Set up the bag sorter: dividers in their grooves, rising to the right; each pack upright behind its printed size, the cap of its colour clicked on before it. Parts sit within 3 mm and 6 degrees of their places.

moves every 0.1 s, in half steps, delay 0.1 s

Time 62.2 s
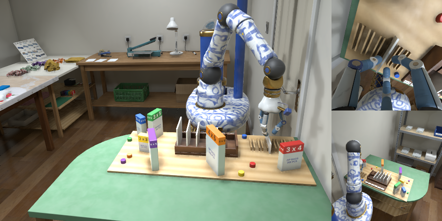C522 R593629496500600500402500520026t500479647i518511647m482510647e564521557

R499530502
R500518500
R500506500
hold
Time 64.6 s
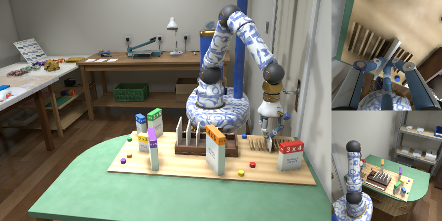C522 R593630496500600500402500520002t500487646i506504646m494504645e564521558

R446444500502500497500
R421452497502500497500
R406464496504500495500
R401474497504500495500
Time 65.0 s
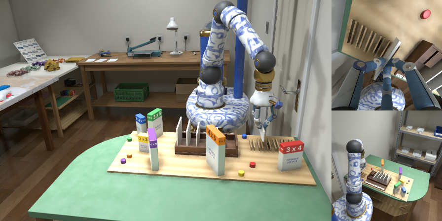C522 R583620496502600501402502520002t500487646i506504646m494504645e559518563

R400484498504500495500
R400492498504500495500i490491492m510491493
R408504497504500495500
R422518498502500497500
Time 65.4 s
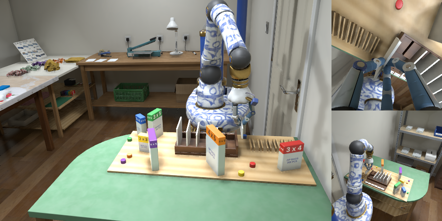C522 R559616495507600503402506520002t500487646i506504646m494504645e551516565

R450528498
R476530499500500500500
R493520500
hold
